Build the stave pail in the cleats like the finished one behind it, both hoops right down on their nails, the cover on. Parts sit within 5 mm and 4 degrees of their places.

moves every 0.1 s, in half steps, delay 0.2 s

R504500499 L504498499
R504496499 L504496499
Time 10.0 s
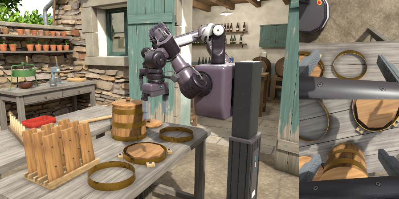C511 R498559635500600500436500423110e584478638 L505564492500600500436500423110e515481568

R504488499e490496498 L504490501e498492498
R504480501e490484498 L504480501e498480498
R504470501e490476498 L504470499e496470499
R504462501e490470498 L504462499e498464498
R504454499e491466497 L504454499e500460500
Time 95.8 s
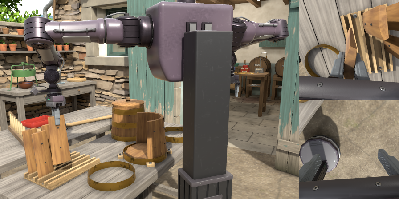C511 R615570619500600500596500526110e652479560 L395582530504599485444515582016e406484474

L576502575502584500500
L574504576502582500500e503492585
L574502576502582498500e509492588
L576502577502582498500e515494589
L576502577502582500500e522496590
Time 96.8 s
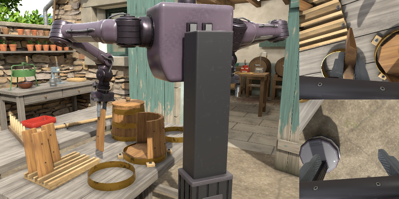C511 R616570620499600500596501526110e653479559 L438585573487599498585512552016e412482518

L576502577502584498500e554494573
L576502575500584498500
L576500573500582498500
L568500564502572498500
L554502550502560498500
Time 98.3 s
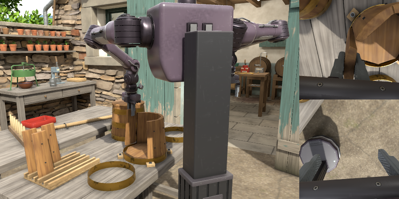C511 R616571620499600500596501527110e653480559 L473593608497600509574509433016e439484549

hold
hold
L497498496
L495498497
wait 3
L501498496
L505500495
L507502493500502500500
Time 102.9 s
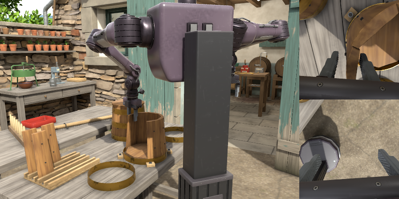C511 R616571620499600500596501526110e653480559 L474600608497600509573508432040e441489550

L502418490
L500422488
L494442487
L473470482
L450492475498498498500
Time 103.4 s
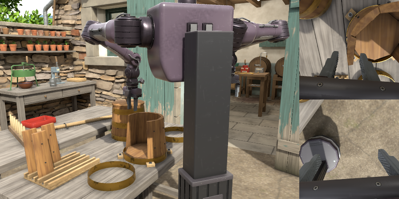C511 R616571619499600500596501527110e653480559 L474583606497600509573509432040e436480547

L418500464495496495500
L396502453495494495500
L387504446497494494500
L386504444495494495500e452494436
L385502447495494495500e460492439
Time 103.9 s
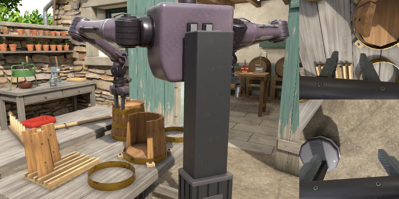C511 R616571620499600500596501527110e653480559 L454582597500600506576504435040e424477537

L387502448495496495500
L385504449495496495500e469514442
L385504449495494495500e474520447
L385504447495494495500e481524456
L385502447495494495500e487516468
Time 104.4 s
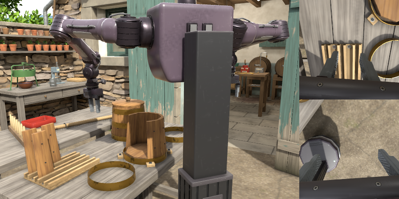C511 R616571620499600500596501526110e653480559 L422583583505600502579497438040e412477518

L386504444495494495500e493510481
L387502450497496494500
L387504448497496494500
L391502450495494495500
L404502456495494497500
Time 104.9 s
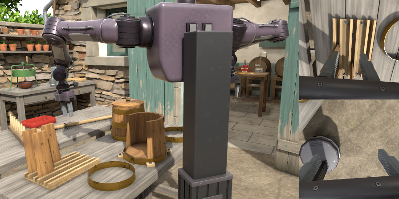C511 R616570619499600500596501526110e653480559 L390584569512599499581490443040e408481508

L422502465498496498500
L448502476498498498500
L474502486
L491506493
L501510496
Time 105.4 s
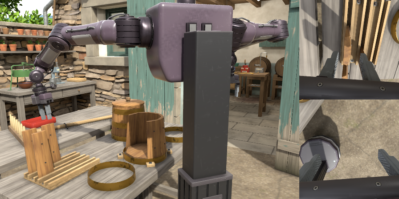C511 R616570620500600500596501527110e653480559 L368585560516599496583485446040e412486517

hold
hold
hold
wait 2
L506498497
hold
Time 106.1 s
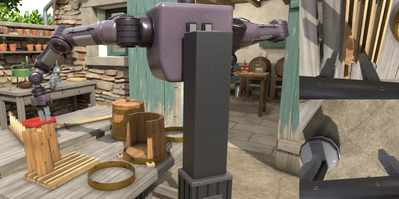C511 R616570619500600500596501526110e653480559 L368587560515599496583485446040e412487518

hold
hold
L504506497
L506518497
L507536495
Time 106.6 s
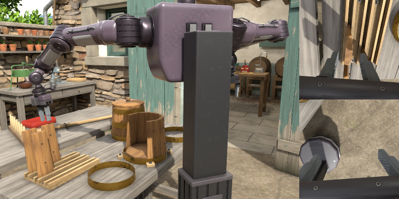C511 R616570619500600500596501526110e653480559 L368587560515599496583485446040e412487517

L509548495
L512550496
L510544497
L507528495
L503512495502500500460
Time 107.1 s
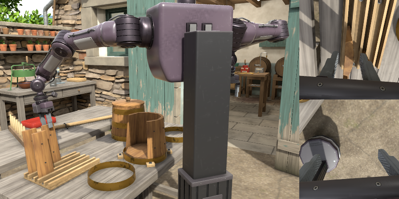C511 R616570619500600500596501526110e653480559 L370597560515599496583485446040e413493519

hold
hold
L504498497
hold
hold
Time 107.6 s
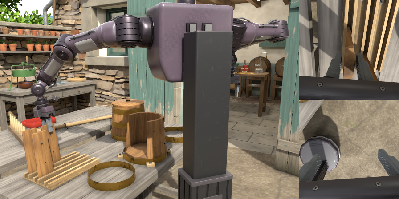C511 R616570619499600500596501527110e653480559 L370601559516599496583485446019e414496519

L502496498
L502486498
L500470498
L496442501
L494420503
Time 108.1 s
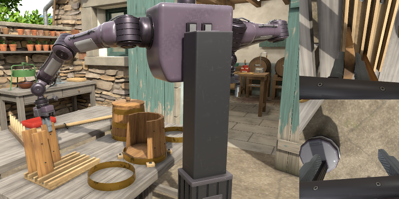C511 R616570620500600500596501526110e653480559 L370600560516599496583485446016e414495519

L501420504
L515436506
L548464511
L579488514500502500500
L589496513500508500500
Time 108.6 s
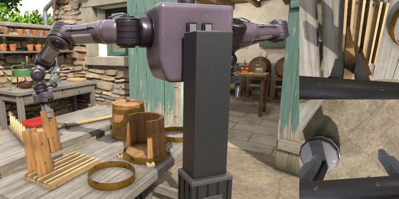C511 R616570619500600500596501526110e653480559 L371582562515599497583485446016e411484515

L588498509500514500500
L596502504500526500500
L605504498502538500500
L615504497502546500500
L621504496502548500500
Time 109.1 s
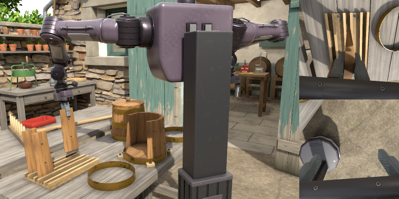C511 R616570619500600500596501526110e653480559 L397582564513599494573486433016e408480505

L625506495502550502500e505490519
L625506495502550500500
L623504496502548500500
L623506496502550500500
L621506496502550500500
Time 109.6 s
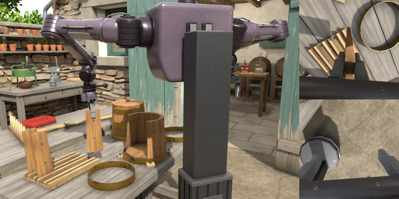C511 R616570619499600500596501526110e653479559 L430584564509599491535489407016e408478506

L621506496502548500500
L615506495502546500500e536498576
L605506496502540498500
L589508499502528498500
L573512501500518500500
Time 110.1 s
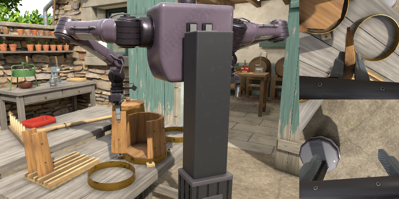C511 R616571620499600500596501527110e652480559 L463586563504599490490491401016e415479523

L559518501
L553520502
L545516503502500498500
L536514501
L522508499
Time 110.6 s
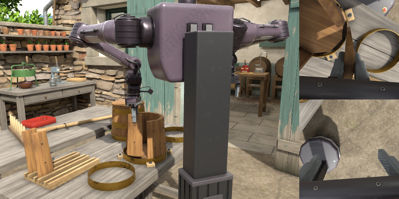C511 R616571620499600500596501526110e653480559 L482591564503599490478491403016e425483538

L510502499
hold
hold
hold
hold
hold
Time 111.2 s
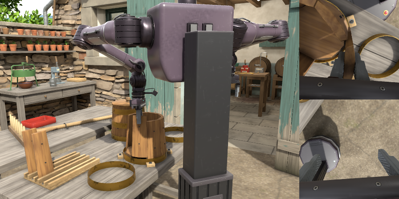C511 R616571620499600500596501526110e653480559 L486593564503599491478491403016e428485541

L496500499
hold
L497498496
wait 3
L500500500
L501504504
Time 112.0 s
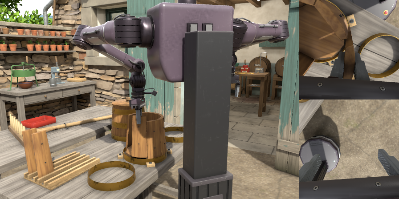C511 R616571620499600500596501526110e653480559 L486593564503599490478491403016e428485541

L503504506
L503504504
L500506500
L498508498
L497508496
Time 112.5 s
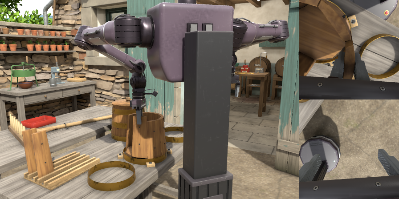C511 R616571620499600500596501526110e653480559 L487594566503599490478491403016e429486542

L499508496
L500508498
L500508498
L499510496
L499510496
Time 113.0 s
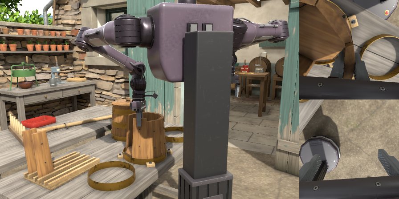C511 R616571620499600500596501527110e653480559 L487597566503599490478491403016e430487542

L497508496
L497506496
L497508496
L500508498
hold
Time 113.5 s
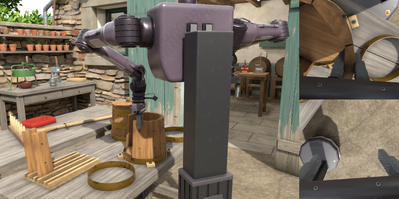C511 R616571620499600500596501526110e653480559 L487600566503600491478492403016e430489543

hold
hold
L498498498
hold
hold
hold
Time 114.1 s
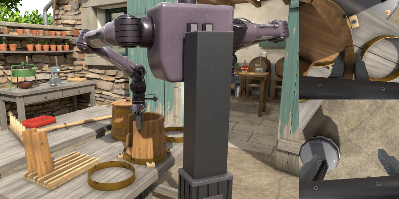C511 R616571620499600500596501526110e652480559 L487601566503599490478491403016e431489543

L500500498500500500524
hold
hold
L499500496
hold
hold
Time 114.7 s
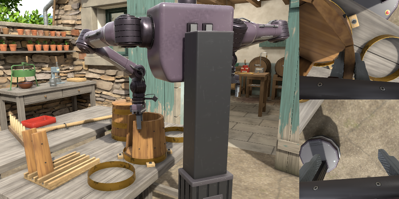C511 R616571620499600500596501526110e653480559 L487601566503599490478491403025e431490543

hold
hold
L500494498
L500484498
L498466498
L494438503
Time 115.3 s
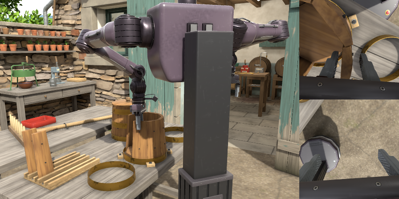C511 R616571620499600500596501527110e653480559 L487600566503599490478491403040e430489543

L495420505
L495424505
L492446499500492500500
L479474493500478500500
L462494488502460500500
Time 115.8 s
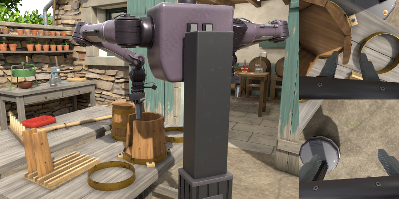C511 R616571620499600500596501527110e653480559 L486584567503599490478491403040e428480540

L442502480504440499500
L429502474504426499500
L423502473504418501500
L423502473504416501500e459504417
L423502473505416503500
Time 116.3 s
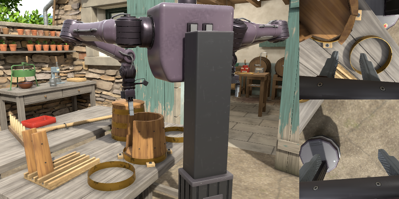C511 R616571620499600500596501527110e653480559 L474581564507600495523493403040e416481526

L421502475505416503500
L419502474503416504500
L419502472501416506500
L419502472501416506500
L419502472501414504500
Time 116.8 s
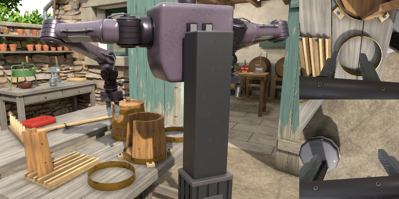C511 R616571619499600500596501526110e652480559 L450582557504600504591498458040e406483497

L421502472501414504500
L419502472499416506500
L421502472499416506500e499498470
L421502470499416504500e500496476
L421500470497416505500
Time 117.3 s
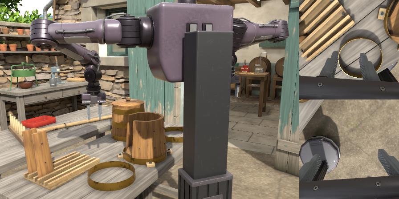C511 R616570619499600500596501526110e652480559 L429583550496600504595502530040e405485485

L423500469496416503500
L423502469496416503500
L424502469496416503500
L424502469494416501500
L424502469494416501500
